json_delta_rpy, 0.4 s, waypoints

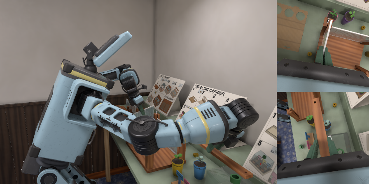R 466 -566 203, 3 52 -86, 100 -5 0, 29. L 393 -55 193, 41 1 -91, 0 -100 -1, 3. Base. Camera -53 -1082 580, 37 90 -22, 93 -38 0

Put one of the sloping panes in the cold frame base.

{"right": {"position": {"x": 0.1, "y": 0.0, "z": 1.2}, "rotation": {"roll": 0.2, "pitch": 0.4, "yaw": -0.1}, "grip": 0.00}, "left": {"position": {"x": 7.7, "y": 0.2, "z": -1.4}, "rotation": {"roll": -0.3, "pitch": 0.6, "yaw": 0.0}, "grip": 0.00}, "base": {"forward": -0.5, "left": -0.5, "turn_left": 0.0}}
